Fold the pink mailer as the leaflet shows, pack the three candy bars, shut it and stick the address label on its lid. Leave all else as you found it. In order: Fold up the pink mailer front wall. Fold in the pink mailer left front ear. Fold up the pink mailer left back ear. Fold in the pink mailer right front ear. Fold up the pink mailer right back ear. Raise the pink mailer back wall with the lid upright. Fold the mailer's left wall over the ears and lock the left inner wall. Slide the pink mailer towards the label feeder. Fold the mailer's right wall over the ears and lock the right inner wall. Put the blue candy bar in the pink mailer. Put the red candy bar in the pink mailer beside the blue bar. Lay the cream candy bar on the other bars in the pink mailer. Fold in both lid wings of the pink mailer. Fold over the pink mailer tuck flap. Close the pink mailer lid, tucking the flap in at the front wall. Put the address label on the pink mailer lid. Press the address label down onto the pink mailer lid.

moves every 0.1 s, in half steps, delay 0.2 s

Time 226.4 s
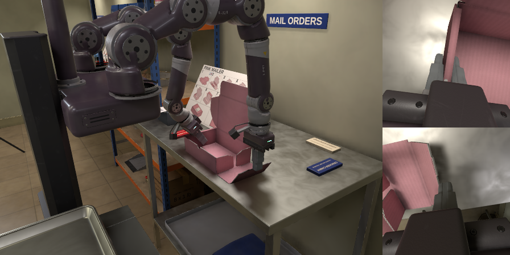C522 R547630470500600499551499414000e531504464 L507640547550582529551500414013e486525532

R499482502504498493500
R512498478508498485500e487498470
R519506464509498481500e472512452
R521514457512498476500
R526524451515498471500
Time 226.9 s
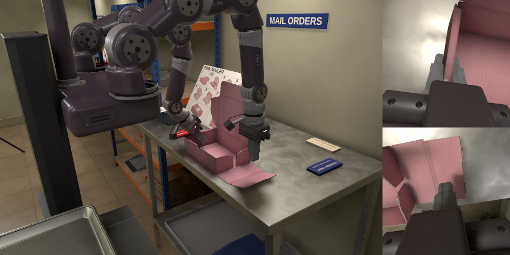C522 R547626470507600503551499414000e527501460 L507640547550582529550500414013e486525532

R526540453519500470500
R521556463523502471500 L501508498500500500500
R511548478521502478500
R502524491
hold
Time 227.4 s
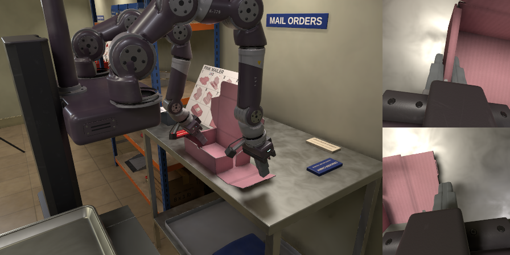C522 R553636460531593519551501414000e531514447 L507640546550582529550500413013e486525532

L500508500
hold
R497508503
R495520504
R491528507
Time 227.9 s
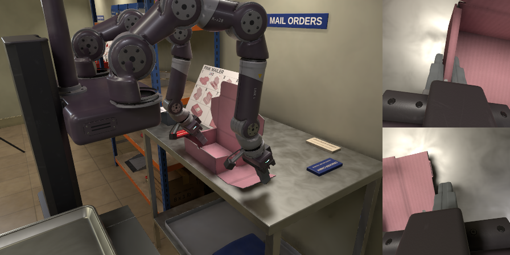C522 R553637459534592521551501414000e532516446 L507640546550582529550500413013e486525532

R490530507
R485510515
R481474528
R476448540
R473442545
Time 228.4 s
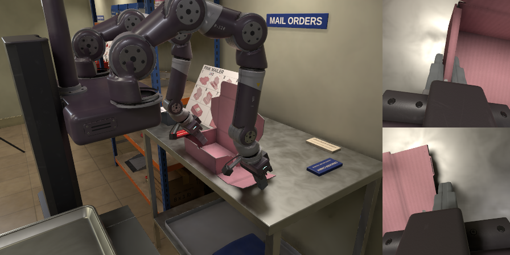C522 R551642462533592521551501414000e531518450 L507640546550582529550500413013e486525532

R470444548505500503500
R470444550513500509500
R470446550522498512500
R473454551530498517500
R474468547535500519500
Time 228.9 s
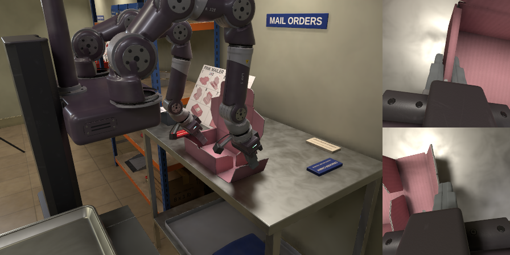C522 R544627473531592526550507414000e525503457 L507640546550582529550500414013e486525532

R476482542535500519500
R481498535535498519520
R483512530535498519500
R486522525535500519540
R487528520535500519540
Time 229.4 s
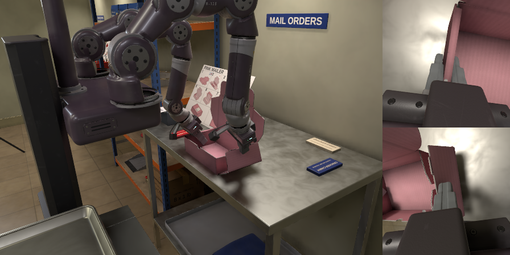C522 R538622483516584552547540421000e529505452 L507640546550582529550500414013e486525532

R486526518532500518540
R485520521527500515538
R482510526517500508522
R483500530509502502500
R483494534503504497479
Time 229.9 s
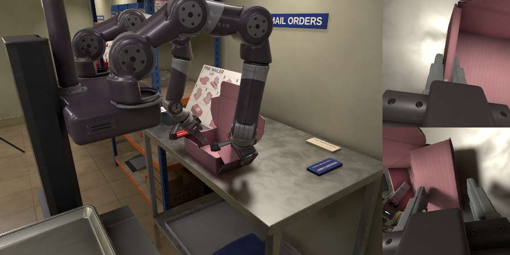C522 R535628489504568573538566435078e535520447 L507640546550582529550500414013e486525532

R481496536
R486502531493502491490
R493508519481502485500
R498510509472502481500
R500512506469502478500
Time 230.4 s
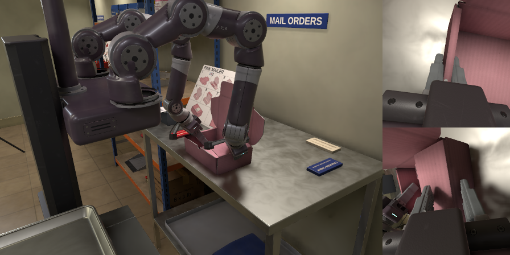C522 R532628497509569572539564434047e531519458 L507640546550582529550500414013e486525532

R502514506469504478496
R501516504471504477500
R502518501470502475495
R504518501470502475500
R505522503473502477495
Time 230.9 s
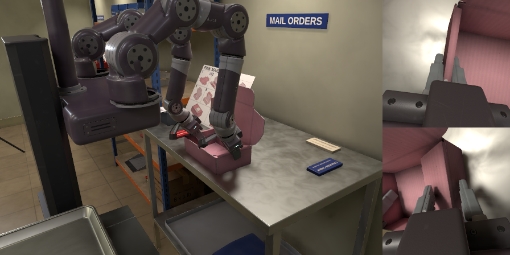C522 R532632498526582551547535419038e521515473 L507640546550582529550500414013e486525532

R504526501475502476500
R505530503477502477496
R505530503481502478500
R504524499487502485488
R506518492
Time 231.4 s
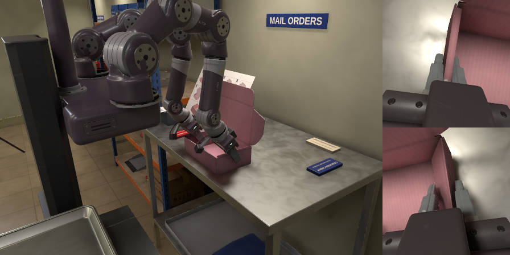C522 R533638498545584532551505414030e511521485 L507640546550582529550499414013e486525532

R507512496499500498490
R505510496500500500490
R504506499500500500492
R502506501500500500493
R502506501499500498493
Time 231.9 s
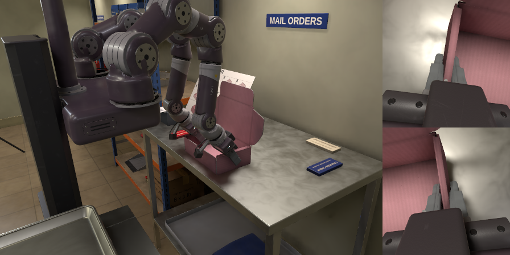C522 R534639497549582529551500414014e511523485 L507640547550582529550500414013e486525532

hold
R502506501
R502506501500500500500
hold
hold
